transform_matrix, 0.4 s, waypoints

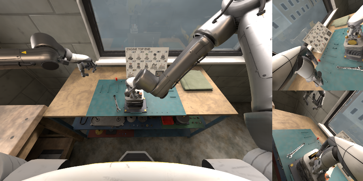R 493 33 210, 3 1 -100, 87 49 3, 3, tips 17 36 123, 19 64 123, 7 47 75, -11 44 67. L 580 288 296, 0 0 -100, -81 58 0, 13, tips 16 -30 123, 18 -72 124, 7 -47 80, -11 -44 71. Base. Head 0 50. Camera 132 3 668, 64 0 -77, 0 -100 0
right matrix: -0.491 0.870 0.031 0.493 0.871 0.491 0.009 0.033 -0.007 0.032 -0.999 0.210; gripper: 0.003; thumb: 0.017 0.036 0.123; index: 0.019 0.064 0.123; middle: 0.007 0.047 0.075; ring: -0.011 0.044 0.067
left matrix: -0.581 -0.814 -0.003 0.580 -0.814 0.581 -0.002 0.288 0.004 0.002 -1.000 0.296; gripper: 0.013; thumb: 0.016 -0.030 0.123; index: 0.018 -0.072 0.124; middle: 0.007 -0.047 0.080; ring: -0.011 -0.044 0.071
base: 0.000 0.000 0.000
head: -0.001 0.873

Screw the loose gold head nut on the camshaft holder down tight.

right matrix: -0.247 0.969 0.032 0.494 0.969 0.246 0.017 0.032 0.009 0.035 -0.999 0.210; gripper: 0.000; thumb: 0.018 0.046 0.119; index: 0.020 0.057 0.120; middle: 0.007 0.047 0.073; ring: -0.011 0.045 0.065
left matrix: -0.581 -0.814 -0.004 0.581 -0.814 0.581 -0.001 0.287 0.003 0.003 -1.000 0.297
